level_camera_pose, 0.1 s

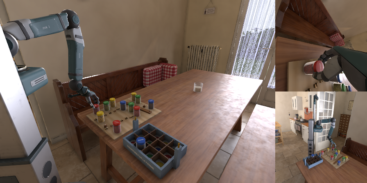R -320 484 902, 30 95 -4, 13 0 99, 39, tips 15 19 124, 24 73 126, 6 74 125. Base. Camera 1303, -1 39 92, 100 2 0
R420621476530595496513500599039t500500500i500500500m500500500 B500500500

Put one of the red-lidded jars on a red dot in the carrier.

R420618476530595496514500599025t501514498i499493499m500493498
